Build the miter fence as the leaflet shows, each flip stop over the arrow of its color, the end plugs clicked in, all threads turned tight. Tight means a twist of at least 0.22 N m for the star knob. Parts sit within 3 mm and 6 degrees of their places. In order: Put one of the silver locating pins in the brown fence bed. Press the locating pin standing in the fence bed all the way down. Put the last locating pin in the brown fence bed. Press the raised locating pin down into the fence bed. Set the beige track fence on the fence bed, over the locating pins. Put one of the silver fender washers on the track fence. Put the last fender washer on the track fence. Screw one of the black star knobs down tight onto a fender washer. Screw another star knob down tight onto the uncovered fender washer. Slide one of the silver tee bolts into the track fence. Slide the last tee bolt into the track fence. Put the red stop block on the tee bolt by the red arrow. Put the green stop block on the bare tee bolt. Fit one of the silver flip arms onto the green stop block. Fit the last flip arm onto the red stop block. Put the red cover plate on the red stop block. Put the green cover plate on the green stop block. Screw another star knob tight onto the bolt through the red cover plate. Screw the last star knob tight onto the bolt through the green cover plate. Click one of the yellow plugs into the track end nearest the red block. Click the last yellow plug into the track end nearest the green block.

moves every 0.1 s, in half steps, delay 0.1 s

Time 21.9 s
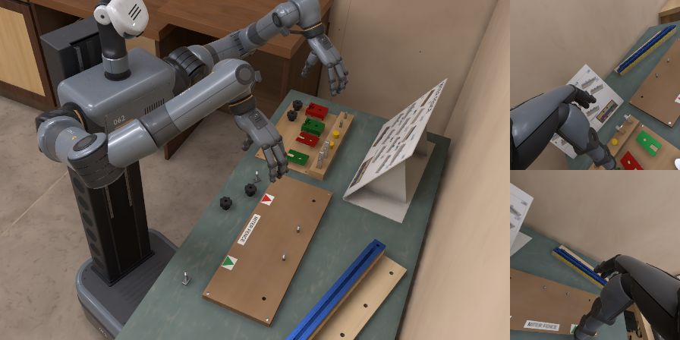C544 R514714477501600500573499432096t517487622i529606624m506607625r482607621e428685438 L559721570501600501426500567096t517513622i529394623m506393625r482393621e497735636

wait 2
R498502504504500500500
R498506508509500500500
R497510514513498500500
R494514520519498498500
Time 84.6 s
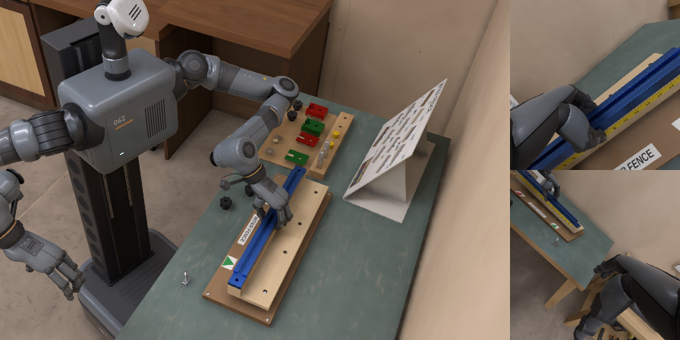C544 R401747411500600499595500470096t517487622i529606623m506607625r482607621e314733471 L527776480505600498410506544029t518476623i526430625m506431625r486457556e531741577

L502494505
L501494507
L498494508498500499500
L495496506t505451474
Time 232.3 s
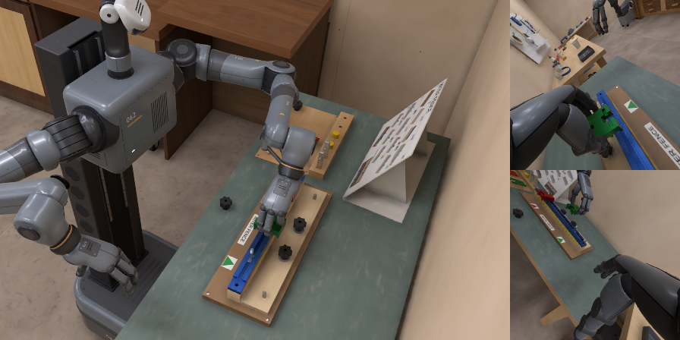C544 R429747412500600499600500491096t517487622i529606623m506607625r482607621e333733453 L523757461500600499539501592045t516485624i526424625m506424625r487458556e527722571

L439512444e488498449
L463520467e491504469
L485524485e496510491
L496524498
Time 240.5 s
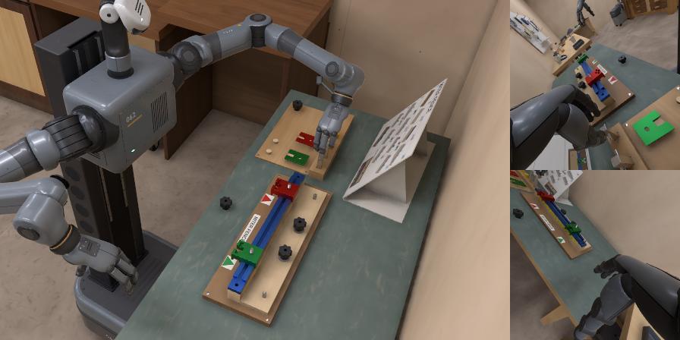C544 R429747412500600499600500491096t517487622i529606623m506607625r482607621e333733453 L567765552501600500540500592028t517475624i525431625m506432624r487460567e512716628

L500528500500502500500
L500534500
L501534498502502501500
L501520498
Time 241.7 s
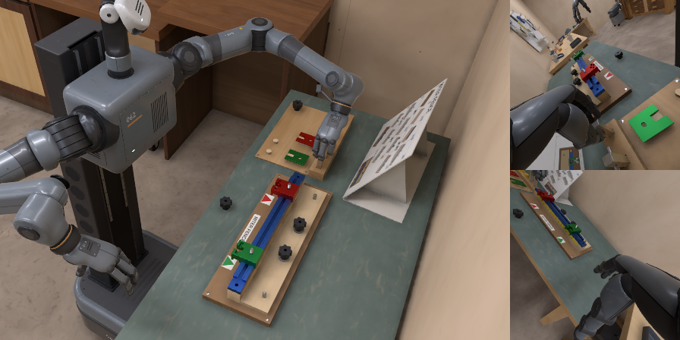C544 R429747412500600499600500491096t517487622i529606623m506607625r482607621e333733453 L567773552501600501541499591019t517471624i525435625m506436625r487460567e513719627

Lt500495500i500505500m500505500
Lt500495500i500505500m500505500
Lt500495500i500505500m500505500
Lt500497499i500501499m500501499
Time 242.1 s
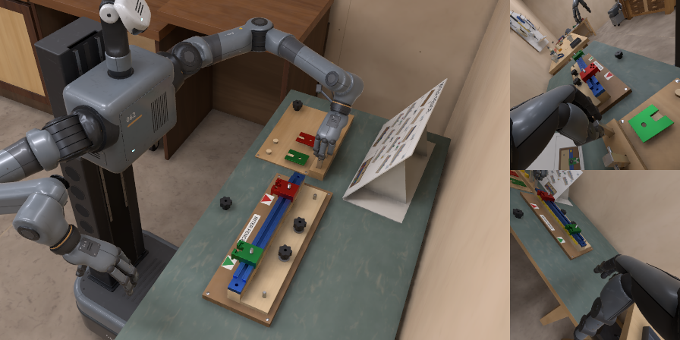C544 R429747412500600499600500491096t517487622i529606623m506607625r482607621e333733453 L567773552501600501541499591009t517466624i525440625m506441625r487460567e513719627

Lt501491497i500503498m500503498r500500498
Lt501485494i500506497m500505496r500500497
Lt501484494i499508497m500507496
L500494500t501487496i499507498m500506497r500500497
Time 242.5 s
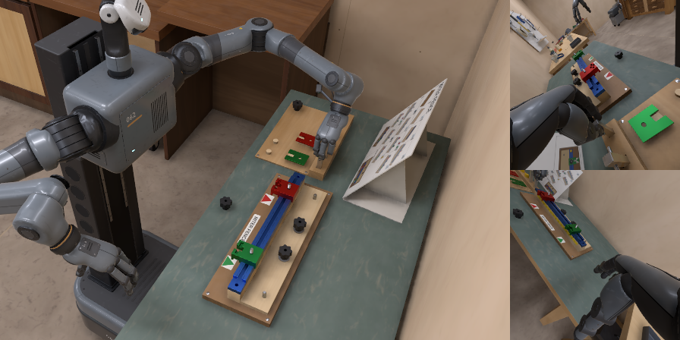C544 R429747412500600499600500491096t517487622i529606623m506607625r482607621e333733453 L567773552501600501541499591007t517464623i525441624m506442624r487460565e513719627

L500472500t501491497i500506498m500505498r500500497
L500446500
L498420495t501490497r500500497
L497404485t501488496m500506498
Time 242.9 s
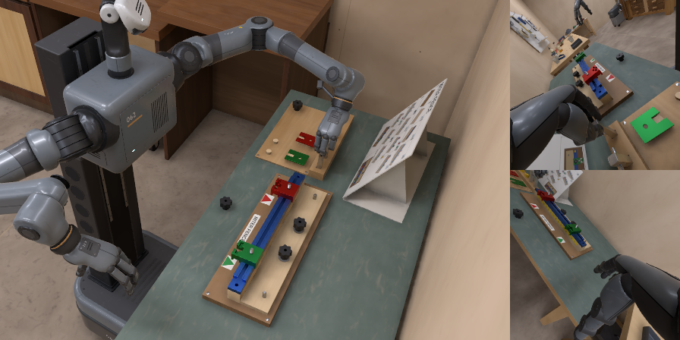C544 R429747412500600499600500491096t517487622i529606623m506607625r482607621e333733453 L567767552501600500541499591007t517464623i525442624m506442624r487460561e513717627

L492404464t502487495i499506498r500499497
L486416441t502485495i499507498m500507497
L480436420r500499498e529492457
L475452408r500499499e530494450
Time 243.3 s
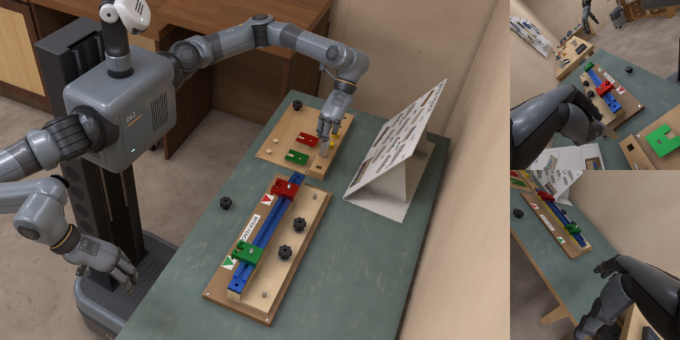C544 R429747412500600499600500491096t517487622i529606623m506607625r482607621e333733453 L565747544501600500541500591006t517464623i525441624m506442624r487459558e515714623

L470468401i499508497r500499499e530500446
L466480399501498498500
L464488400t501489496i499507497m500506497r500499499
L459494400t501487496i499507498m500507497
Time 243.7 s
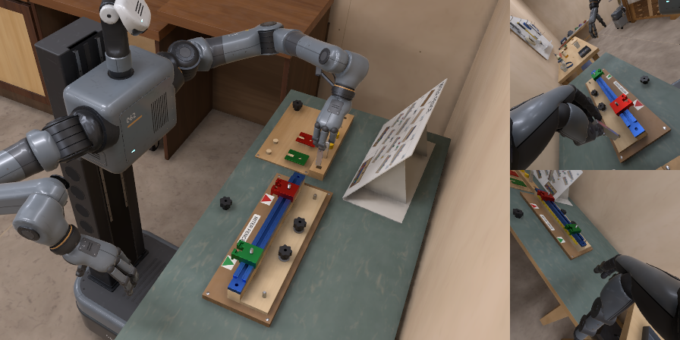C544 R429747412500600499600500491096t517487622i529606623m506607625r482607621e333734453 L559740523500600500541499591006t517464623i525441624m506442624r487458557e522713611

L455498400t501486495i499508497
L451500403e514502442
Re499498502 L447500407497498501500e511498443
L440498411e510496446
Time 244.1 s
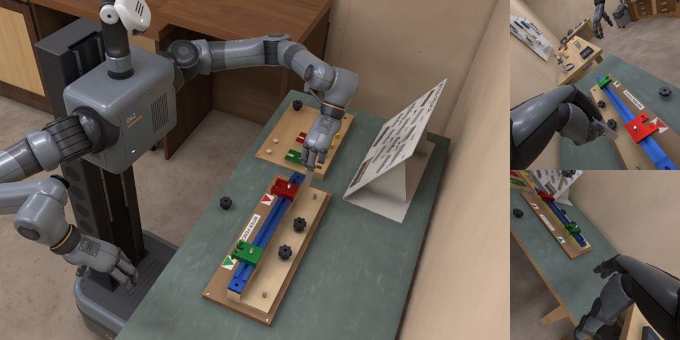C544 R429748412500600499600500491096t517487622i529606623m506607625r482607621e333734452 L550739501500600501540499591006t517464623i525442624m506442624r486457556e526714597

Re498494504 L436500415
L431504419
L429502420
L425498423t501491497i500505499m500505498
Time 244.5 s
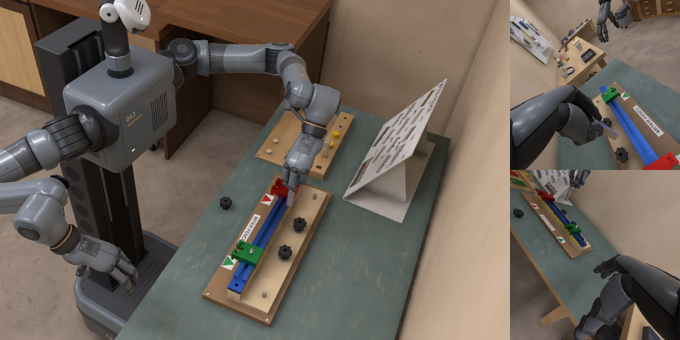C544 R429748412500600499600500491096t517487622i529606623m506607625r482607621e333733453 L536739482499600500540500592006t517464623i525442624m506442624r486457556e528715584

L420502427498498499500t501490497e497488445
L419500431t501488496i499506498m500506497
L418504433t501487496i499508497m500507497
L422512437t501488496i499507497m500506497
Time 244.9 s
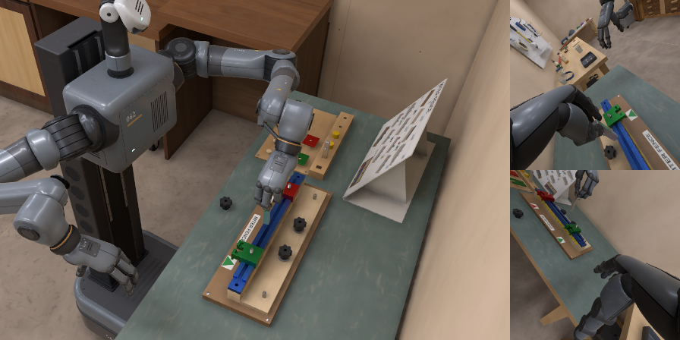C544 R429747412500600499600500491096t517487622i529606623m506607625r482607621e333733453 L519739465500600500539500592006t517464623i525441625m506442624r486457556e527713571

L442528452t501490497i500506498m500505498
L464540470i500505498
L483536489
L496524500
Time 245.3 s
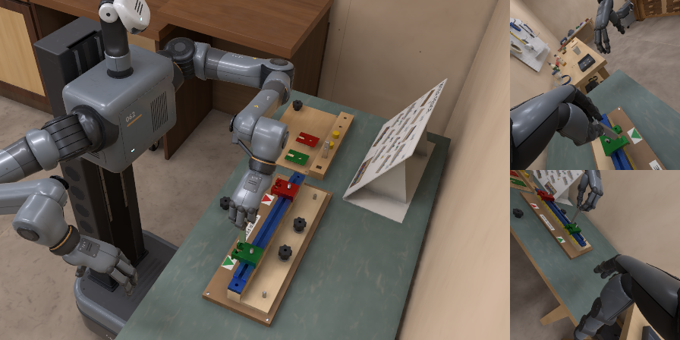C544 R429748412500600499600500491096t517487622i529606623m506607625r482607621e333733453 L506745453500600500539500592006t517464623i525442624m506442624r486457556e525715561

L501512503
hold
hold
hold
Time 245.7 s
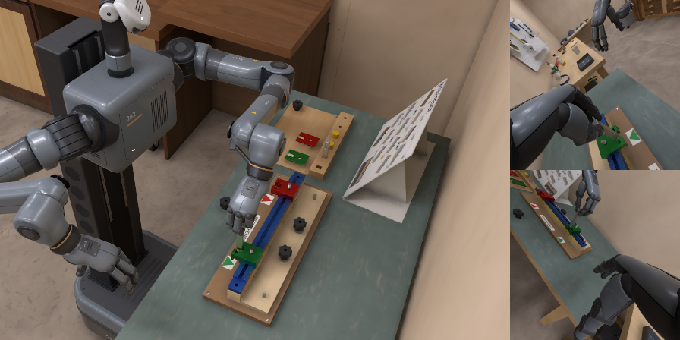C544 R429747412500600499600500491096t517487622i529606623m506607625r482607621e333733453 L505749453499600499539501592006t517464623i525441624m506442624r486457556e525716561

hold
L502500501499502502500
L502500501497504501500
L499498502497508501500
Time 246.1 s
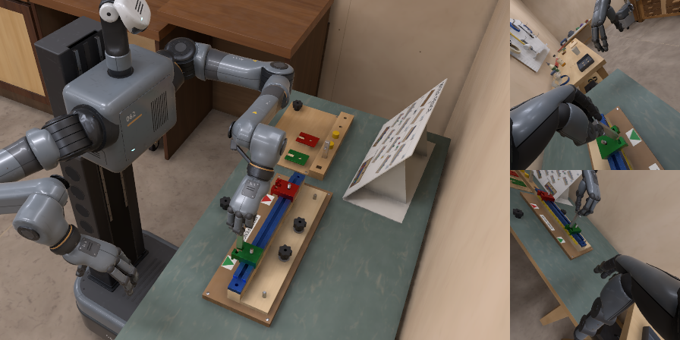C544 R429747412500600499600500491096t517487622i529606623m506607625r482607621e333733453 L506749453499600499540502592006t517464623i525441624m506442624r486457556e525717561

L498498504496512500500
L500500504496514500500
L501498503496512500500
L501498503497508501500
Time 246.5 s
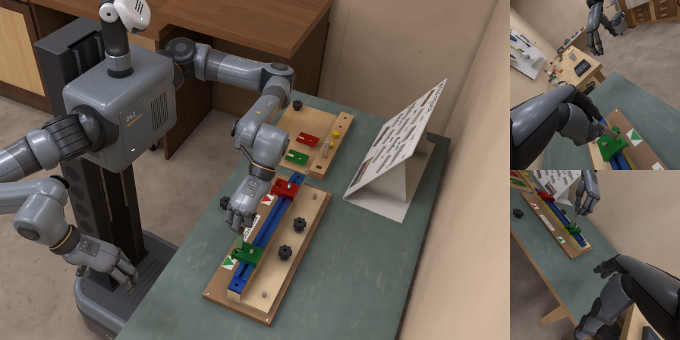C544 R429747412500600499600500491096t517487622i529606623m506607625r482607621e333733453 L506748454499600496548504588006t517464623i525441624m506442624r486457556e525718562

L499500502499506502500
hold
hold
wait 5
L501500503501502498500
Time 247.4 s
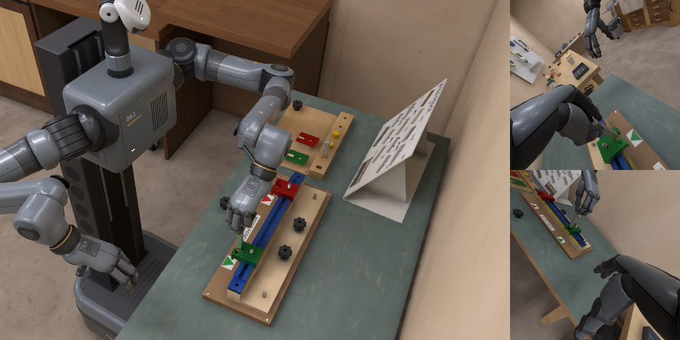C544 R429747412500600499600500491096t517487622i529606623m506607625r482607621e333733453 L506748454498600495551505586006t517464623i525441624m506442624r486457556e525719562

L501500503501504498500
L499502502
L500506500500502500500
L500508500
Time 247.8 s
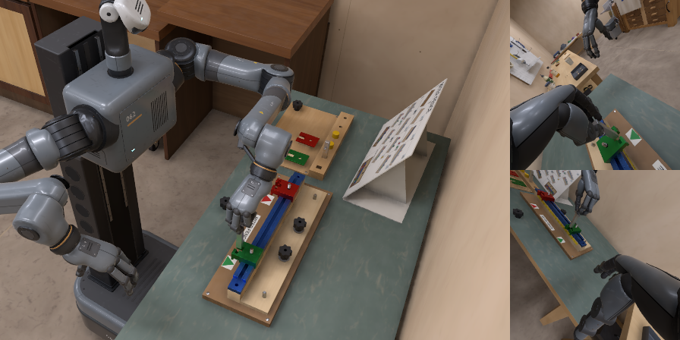C544 R429747412500600499600500491096t517487622i529606623m506607625r482607621e333733453 L505749454499600495552505585006t517464623i525441624m506442624r486457556e525719562

L500508500
L499506502
hold
L500500500
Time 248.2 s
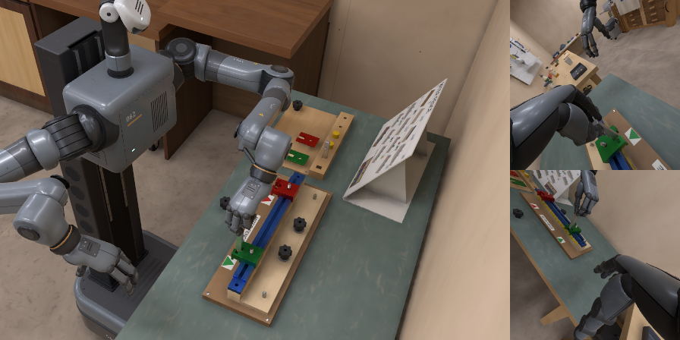C544 R429747412500600499600500491096t517487622i529606623m506607625r482607621e333733453 L506750454499600495553505585006t517464623i525441624m506442624r486457556e525720562

hold
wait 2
L500516500t500491497e501502503
L499534502e501510503
L500542500e500520504
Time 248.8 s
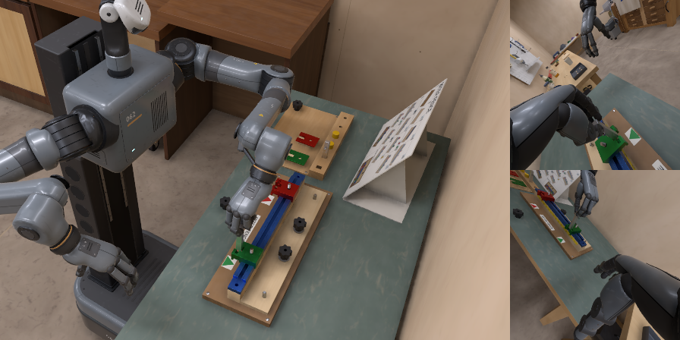C544 R429747412500600499600500491096t517487622i529606623m506607625r482607621e333733453 L506752454499600495553505585006t517464623i525441624m506442624r486457556e525720562

L500544500e499520502
L500546500498502499500e499520502
L499544502e499520502
L499534502e499516502
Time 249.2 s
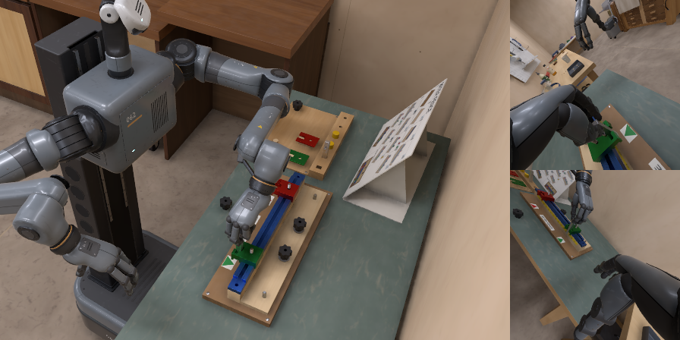C544 R429747412500600499600500491096t517487622i529606623m506607625r482607621e333733453 L506762454499600495553505585006t517464623i525442624m506442624r486457556e525724563

L500520500e499510502
L500516500e499508502
L500514500e499506502
hold
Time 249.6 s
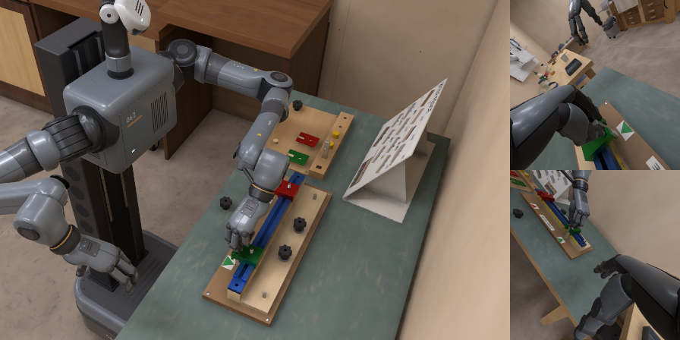C544 R429747412500600499600500491096t517487622i529606623m506607625r482607621e333734453 L506768454499600495553505584006t517464623i525442624m506442624r486457556e525727563

hold
hold
L500500500t500495499i500503500m500503499
Lt499500500i500501500m500501500
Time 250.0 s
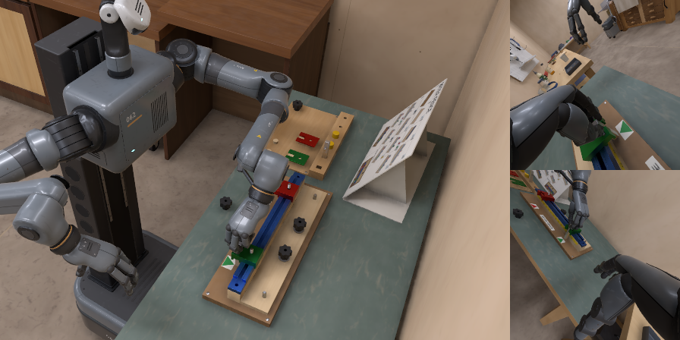C544 R429747412500600499600500491096t517487622i529606623m506607625r482607621e333733453 L506769454499600495553505584006t517464623i525442624m506442624r486457556e525727563

Lt500501500i500499500m500499500
Lt500501500i500498500m500498500
Lt500502500i500497500m500497500
Lt500503500i500497500m500497500
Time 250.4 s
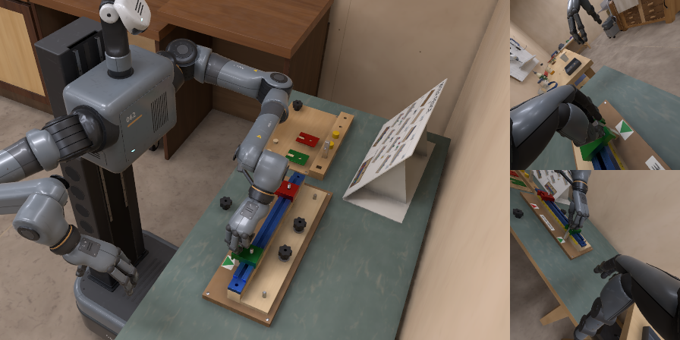C544 R429747412500600499600500491096t517487622i529606623m506607625r482607621e333733453 L506769454499600495553505584010t517467624i525440625m506440625r486457556e525727563

Lt500507500i501493500m500493500r500501504
Lr500501505
Lr500500506
Lm500498500r500501505
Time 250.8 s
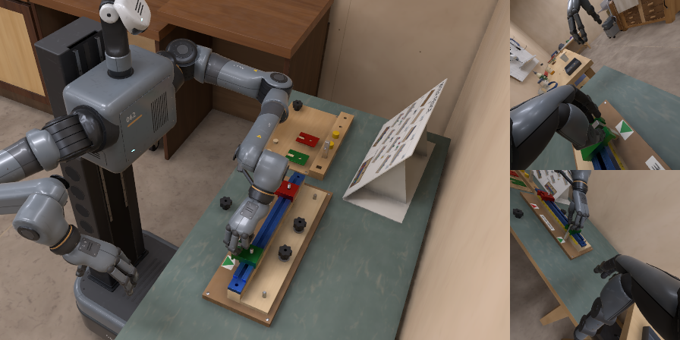C544 R429747412500600499600500491096t517487622i529606623m506607625r482607621e333733453 L506769454499600495553505584023t517473624i525434625m506434625r487458560e525727563

Lr500501505
hold
hold
hold
L499474502t500501500i500499500m500499500r500501501
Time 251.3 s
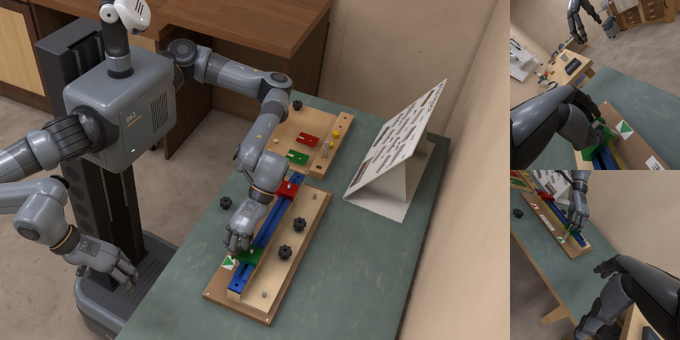C544 R429747412500600499600500491096t517487622i529606623m506607625r482607621e333733453 L506769454499600495553505584025t517474624i525433625m506432625r487459566e525727563

L503450506
L531452527500498500500
L558468553t500501500
L575482568502498501500
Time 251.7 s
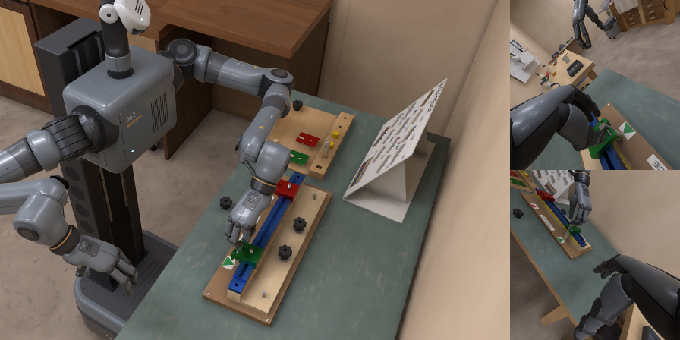C544 R429748412500600499600500491096t517487622i529606623m506607625r482607621e333733453 L508761457499600495553505585026t516474624i525432625m506432625r487460567e526724565

L581494574502496501500e509492565
L580500573502496501500e505494564
L577498573503496499500e502496562
L575498577e498498560
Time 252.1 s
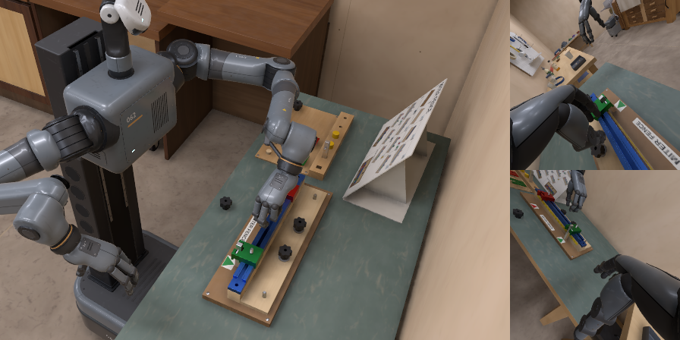C544 R429747412500600499600500491096t517487622i529606623m506607625r482607621e333734453 L525759472499600495551505586027t516475624i525432625m506432625r487460567e528723580

L571500580502496501500e496498561
L570502583502496501500e493492562
L567500584
L563498587503498499500
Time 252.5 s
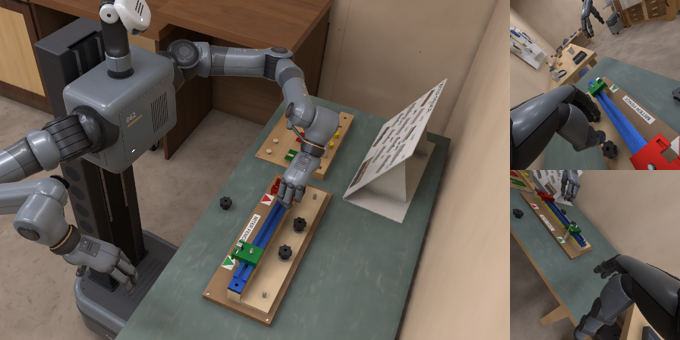C544 R429747412500600499600500491096t517487622i529606623m506607625r482607621e333734453 L541759490500600496548503588027t516475624i525432625m506432625r487460567e527723593

L558500588503496499500
L554500591503496499500
L551500594502496501500
L546500598502496501500e479482554
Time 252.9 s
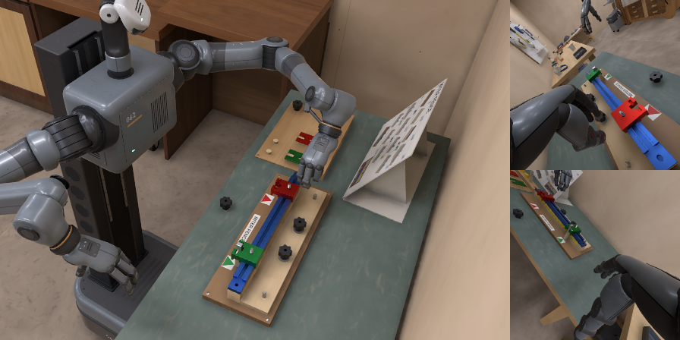C544 R429747412500600499600500491096t517487622i529606623m506607625r482607621e333733453 L553758510501600497546502589027t516475624i525432625m506432625r487460567e524721606

L543500599502496501500e477478553
L541500600503496499500
L537502602
L534502601502498501500
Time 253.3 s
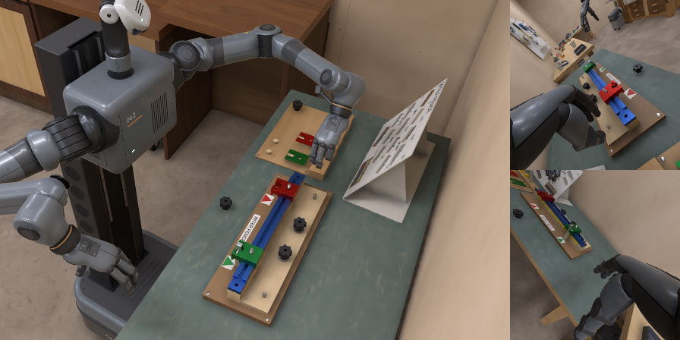C544 R429747412500600499600500491096t517487622i529606623m506607625r482607621e333734453 L563758532501600498543501590027t516475624i525432625m506432625r487460567e519718618

L531502601502496501500
L530506603502496501500
L526512597502496501500e475484530
L517528567e484490519
